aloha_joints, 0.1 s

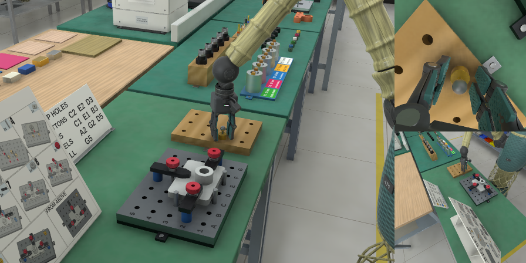R joints 155 23 -3 118 -32 -39 91, 621 -375 50, -1 0 -100, 98 19 -1, 43. Torso joints 583. Base. Camera 780 1008 815, -5 -88 -48, -100 4 3
[2.712, 0.401, -0.060, 2.064, -0.554, -0.683, 1.596, 0.39, 0.583, 0.000, 0.000, 0.000]

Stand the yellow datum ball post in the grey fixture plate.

[2.712, 0.402, -0.060, 2.064, -0.554, -0.684, 1.596, 0.16, 0.583, 0.000, 0.000, 0.000]
